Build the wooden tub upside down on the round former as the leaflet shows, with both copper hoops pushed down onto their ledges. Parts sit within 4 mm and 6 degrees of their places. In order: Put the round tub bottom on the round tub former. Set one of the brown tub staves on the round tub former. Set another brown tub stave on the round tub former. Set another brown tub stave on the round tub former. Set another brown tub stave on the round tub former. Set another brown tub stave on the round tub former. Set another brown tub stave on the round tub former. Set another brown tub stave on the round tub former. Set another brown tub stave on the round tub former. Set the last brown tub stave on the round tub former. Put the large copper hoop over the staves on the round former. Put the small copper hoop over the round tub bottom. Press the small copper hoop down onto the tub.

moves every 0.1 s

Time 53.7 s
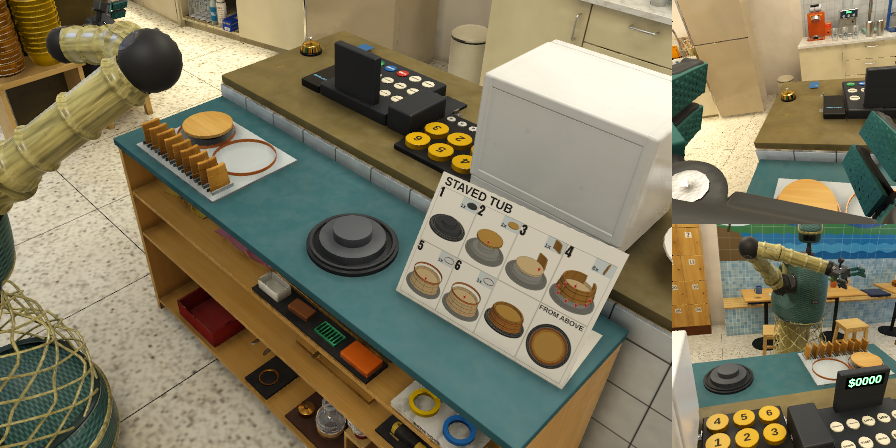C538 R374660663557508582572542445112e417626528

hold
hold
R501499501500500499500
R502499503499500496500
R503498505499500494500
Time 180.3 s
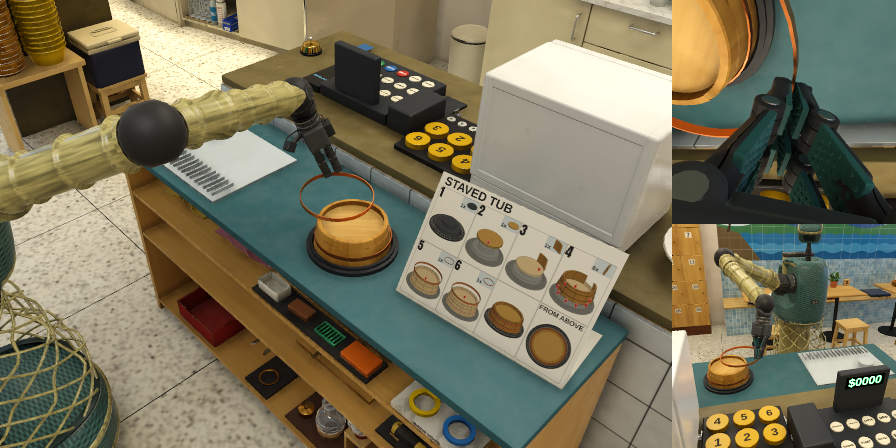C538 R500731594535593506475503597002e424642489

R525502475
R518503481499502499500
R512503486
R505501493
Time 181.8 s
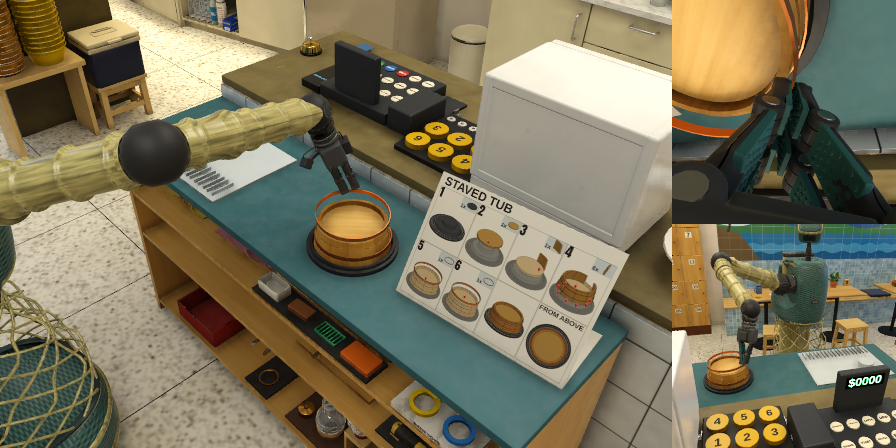C538 R509737583535593507479500598003e425648483

R499513499502500501512
R499506501
hold
hold
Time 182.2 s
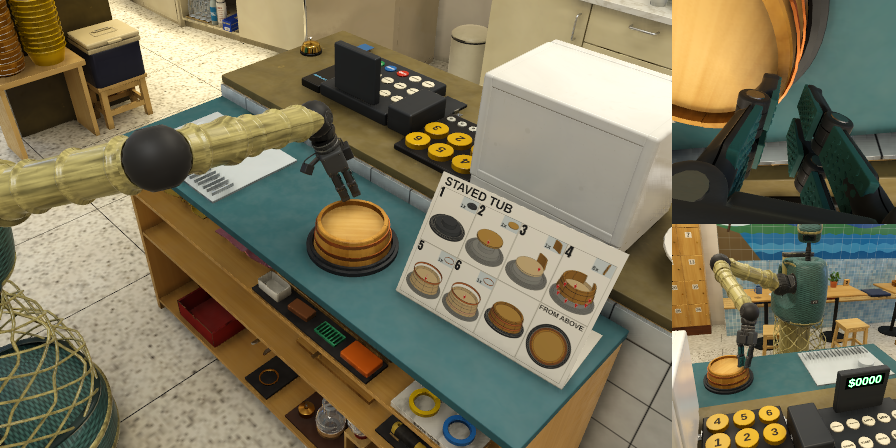C538 R509740583534594508479499598018e426650483

R500499499
R503501496499500500500
R505502494499499501500
R504501496
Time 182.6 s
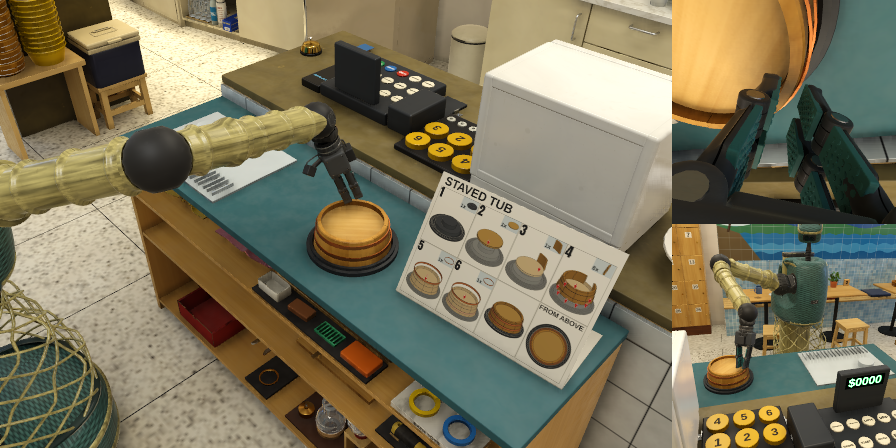C538 R511740582533594508478500598018e426650483

hold
hold
hold
R498503500
R498506499
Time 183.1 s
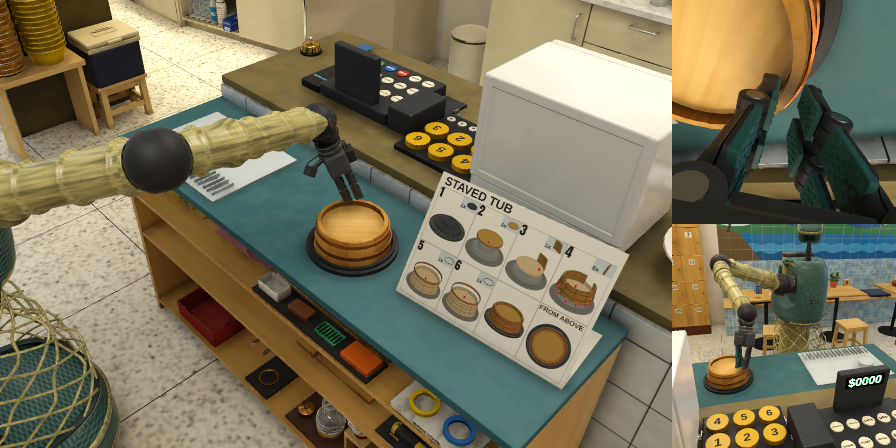C538 R511741582533594508478500598018e426651482

R498507500
R499506500
hold
hold
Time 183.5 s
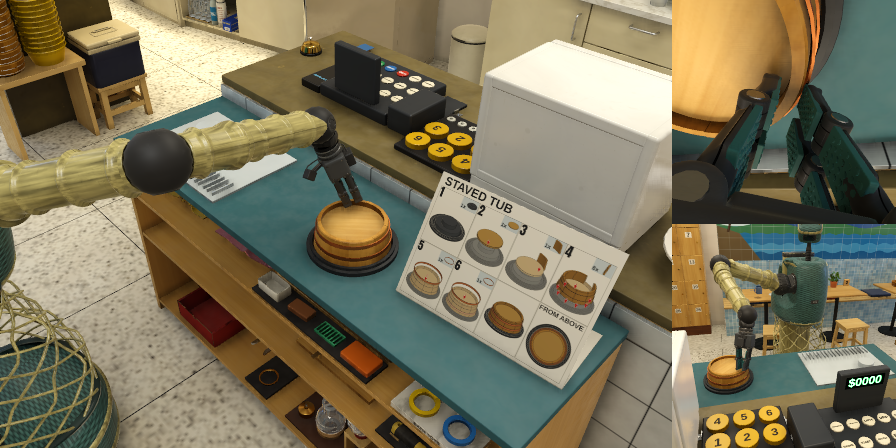C538 R511743581533594508478500598018e426651482

R499488500
R497472500500500500513
R488459499
R478454496500500500528
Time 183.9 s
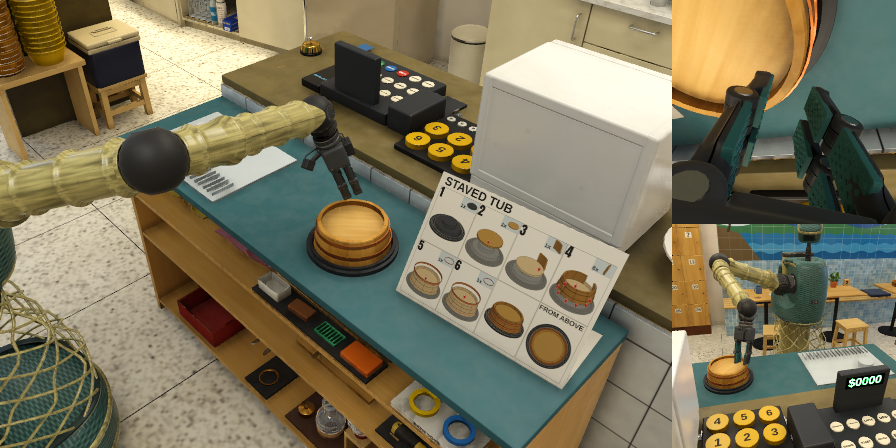C538 R509733581533594508478499598031e424649479

R470454494
R467457494499500500517
R472465494
R479476496
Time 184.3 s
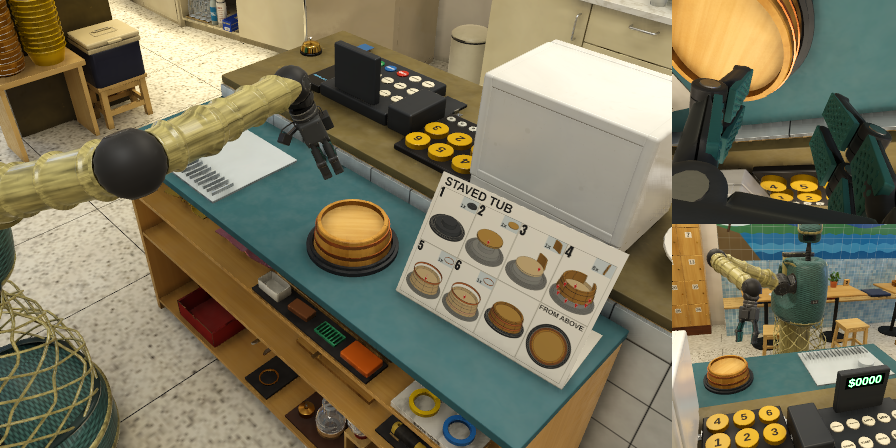C538 R497716579534594508478500598060e418644470

R489488498
hold
R499500500
hold
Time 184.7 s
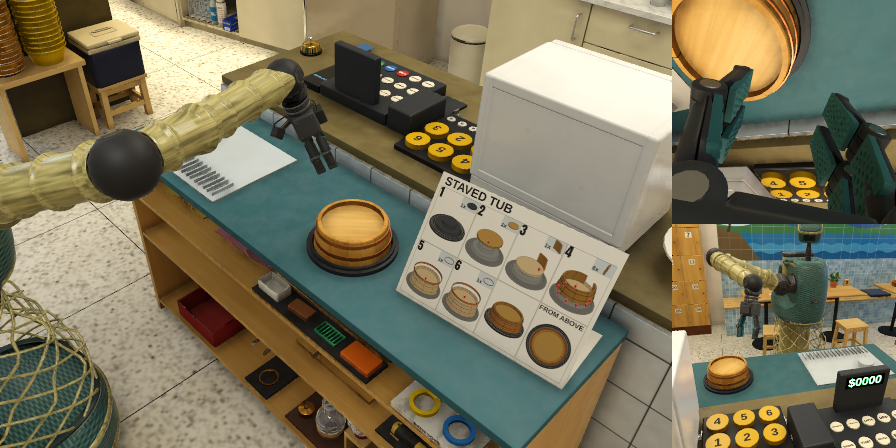C538 R493711578534594508478500598060e417643468

hold
hold
hold
hold
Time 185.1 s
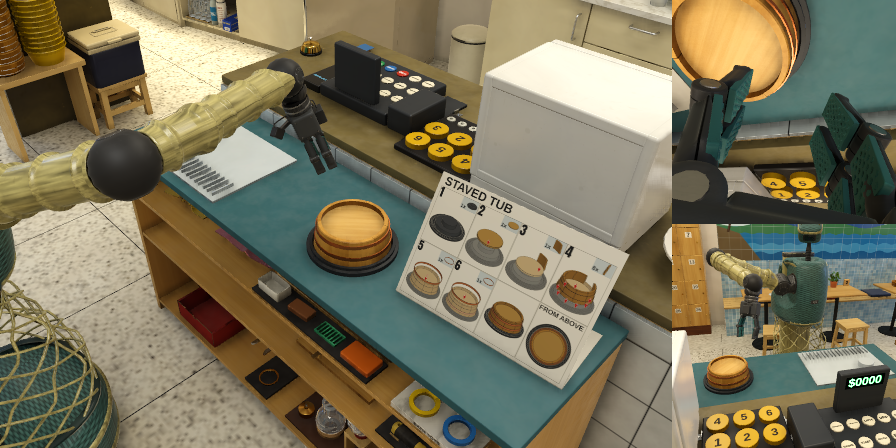C538 R493711578533594507478500598060e417643468

hold
hold
hold
hold
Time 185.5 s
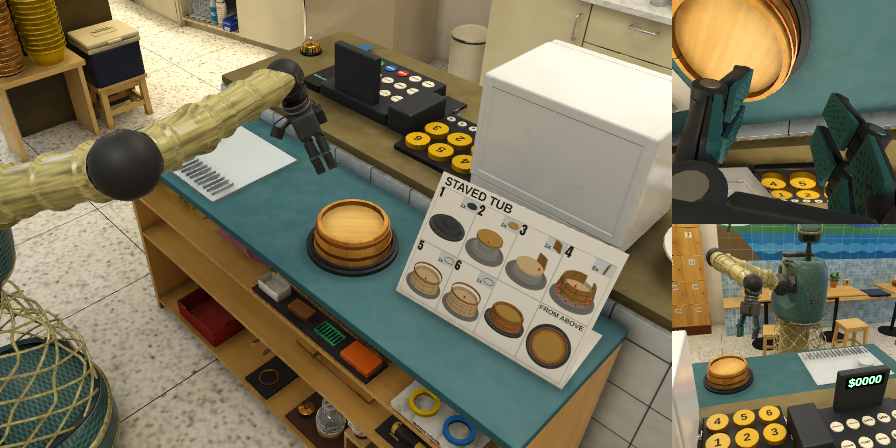C538 R493711578533594507478500598060e417643468

done
